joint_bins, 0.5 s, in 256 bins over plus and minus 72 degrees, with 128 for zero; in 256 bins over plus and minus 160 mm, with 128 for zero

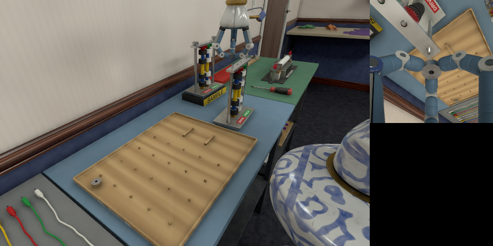R joints 18 17 -12 96 4 67 -142, 459 -201 1041, 0 0 -100, -37 93 0, 20, tips 0 -19 131, 16 8 132, -15 8 132. Torso joints 515. Base. Camera 184 442 1220, 50 -69 -52, -82 -57 -4

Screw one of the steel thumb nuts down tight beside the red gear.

129 128 128 127 128 129 126 9 128 128 128 128 128 128 128 128 128 128 128 128 128
